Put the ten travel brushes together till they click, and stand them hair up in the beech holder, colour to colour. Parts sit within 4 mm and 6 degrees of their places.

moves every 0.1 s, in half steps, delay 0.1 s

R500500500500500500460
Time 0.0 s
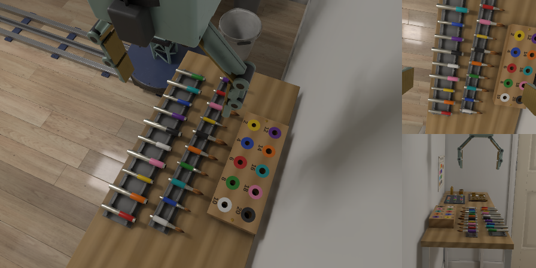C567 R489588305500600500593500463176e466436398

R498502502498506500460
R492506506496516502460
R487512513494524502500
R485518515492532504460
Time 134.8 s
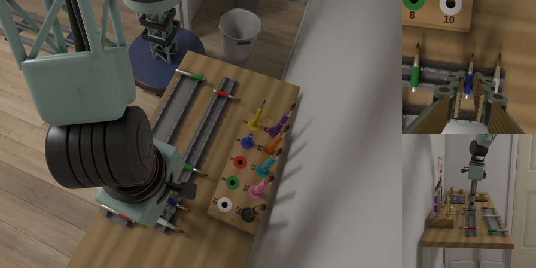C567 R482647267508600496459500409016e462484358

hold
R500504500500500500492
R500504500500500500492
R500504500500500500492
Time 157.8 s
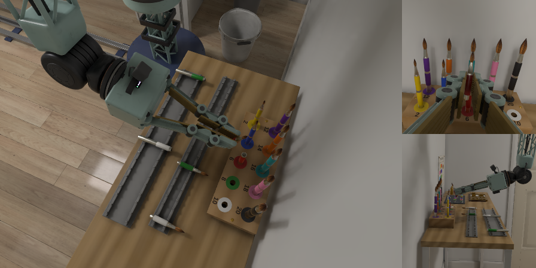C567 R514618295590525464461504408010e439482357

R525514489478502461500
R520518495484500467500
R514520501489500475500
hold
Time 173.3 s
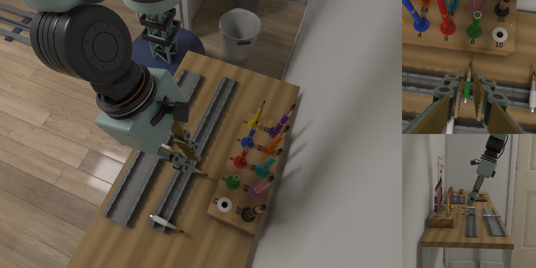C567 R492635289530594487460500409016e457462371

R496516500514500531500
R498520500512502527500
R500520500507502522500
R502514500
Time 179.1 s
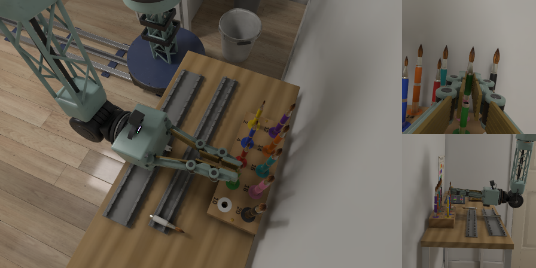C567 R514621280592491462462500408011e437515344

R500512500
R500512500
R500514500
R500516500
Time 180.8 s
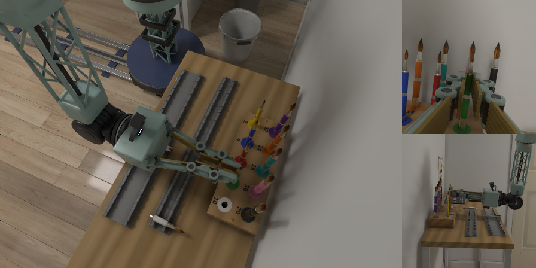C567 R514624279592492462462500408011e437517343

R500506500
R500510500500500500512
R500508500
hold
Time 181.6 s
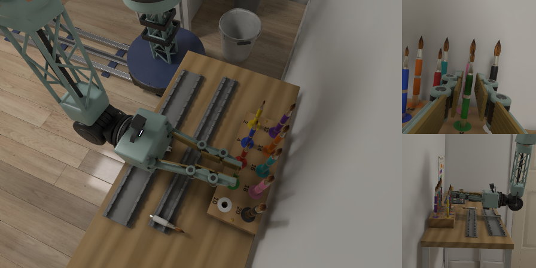C567 R514625279592492462462500408023e437518343

R467488516512500529500
R463488516514498535500
R463488516516498539500
R463490518518498541500
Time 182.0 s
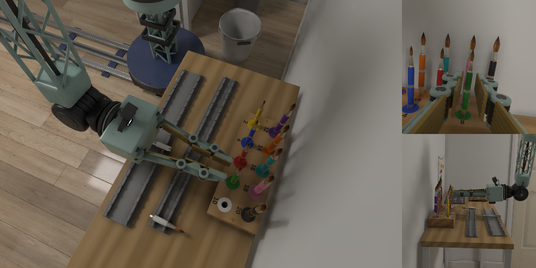C567 R508624282592510461461500408023e433502348

R463490520518498543500
R463492518518498543500
R463494518518498541500
R465496520516498541500
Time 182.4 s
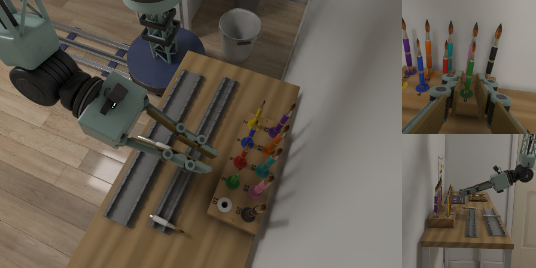C567 R500622286585539464461500408023e431479359

R465498520516498543500
R467498520518500543500
R465502520518500543500
R465504520518500541500
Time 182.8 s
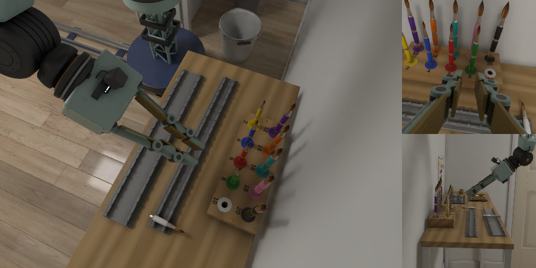C567 R493622290571564471462500408023e435463370

R467506520516500541500
R469510520516500541500
R471510518516498539500
R473512516514498537500
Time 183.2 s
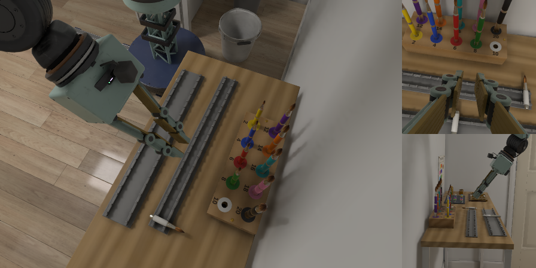C567 R485623295551583479461500408023e441453377

R475512515514500535500
R479512515514500533500
R479516513514500533500
R481520517514500533500
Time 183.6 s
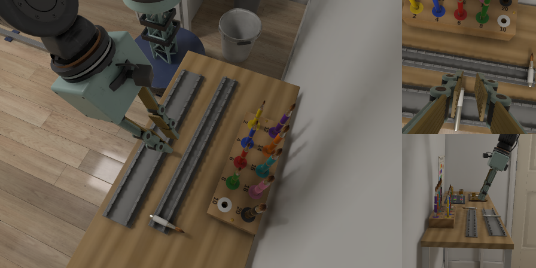C567 R480625298531594488462500408023e449451379

R481520515512500535500
R481522515514500537500
R481524515516500539500
R481526513516500541500
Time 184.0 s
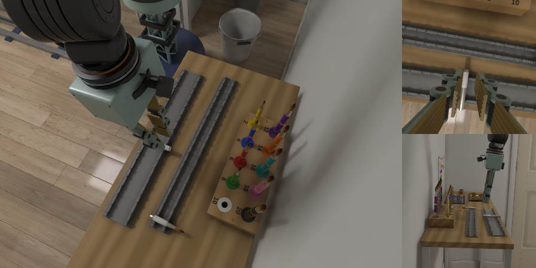C567 R475629301509600497462501407023e457453378

R483528511516500541500
R487530511514500543500
R490530509514500543500
R496528504514500539500
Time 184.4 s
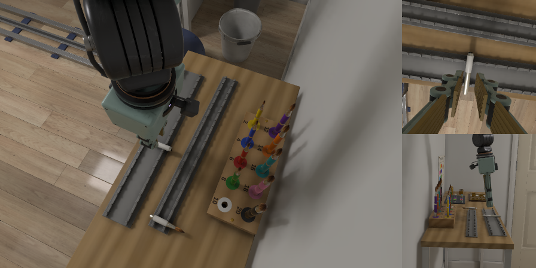C567 R471634304483598508462501408023e469462373

R498524502512500531500
R500518502507498522500
R500510502503498512500
hold
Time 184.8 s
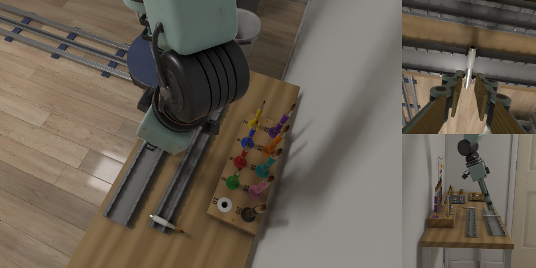C567 R471639305463591516462501408023e480474367

hold
hold
hold
R500516500
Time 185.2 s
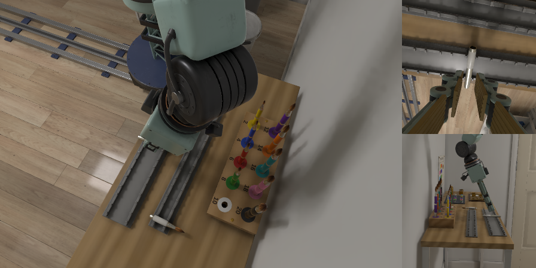C567 R471639305461591516462500407023e481475367

R500532500
R500540500
R500532502
R500520500
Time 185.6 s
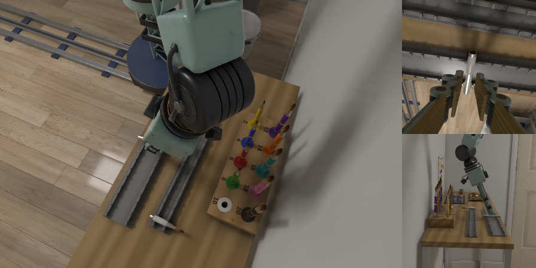C567 R471645305461591516462500408023e482479365

R500514500
hold
hold
hold
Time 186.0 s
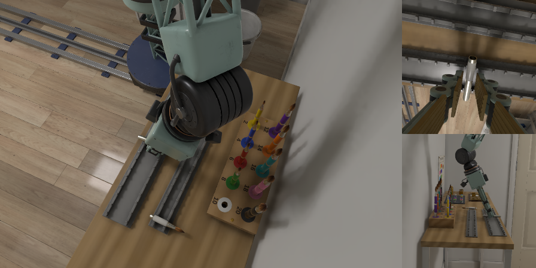C567 R471648305461591516462500407023e482481364

R500500500500500500477
hold
hold
hold
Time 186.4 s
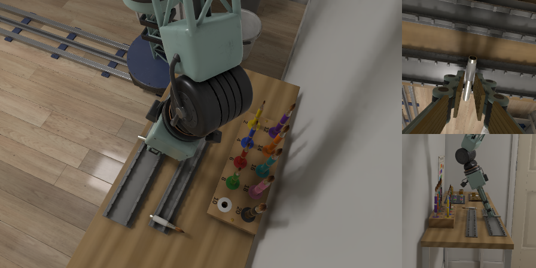C567 R471648305461591516462500407013e482481364

hold
hold
R500498500
R500486498498500496500
R502472494495500490500
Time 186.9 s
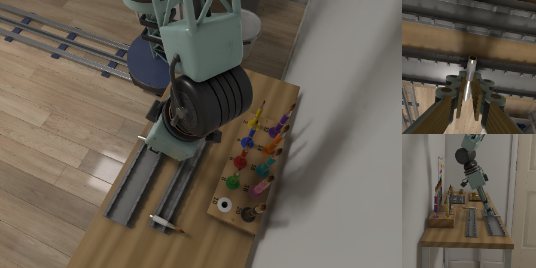C567 R471648305461591516462500407012e482481364

R505460488491500478500
R513454479488500467500
R519452473486502461500
R524454465486502459500
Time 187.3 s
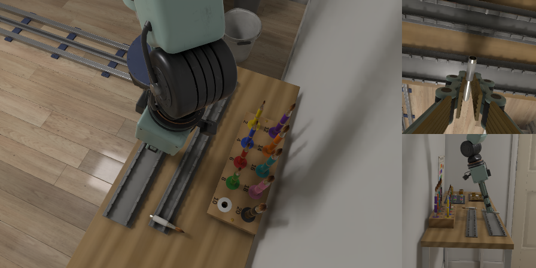C567 R472641302472596510463499407012e476471369

R530460458486500459500
R535464452486500457500
R541470450484500457500
R547474447484500457500
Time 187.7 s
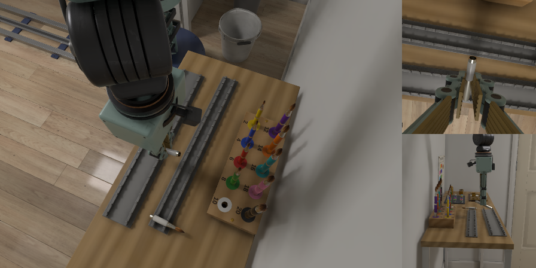C567 R478632294499600500462500407012e464461373

R549476447482500459500
R549480447482502459500
R549484451484502459500
R549486453484500459500
